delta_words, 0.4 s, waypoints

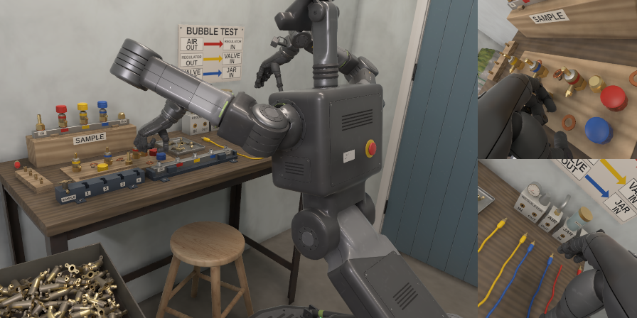R 125 244 1440, 0 100 0, -69 0 73, 96, tips 15 -12 123, 21 106 124, 4 106 125, -13 107 122, -28 104 102. L -255 439 1191, 0 100 0, 99 0 14, 16, tips 16 -24 106, 17 -68 107, 6 -43 74, -10 -40 66, -21 -39 60. Base. Camera 479, 2 35 94, 100 -6 0

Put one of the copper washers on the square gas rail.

R away 1 L left 9 down 9 near 3 tipaway 0 open 2t501501500i499498501m500500500r500499500l500500500 B500500500
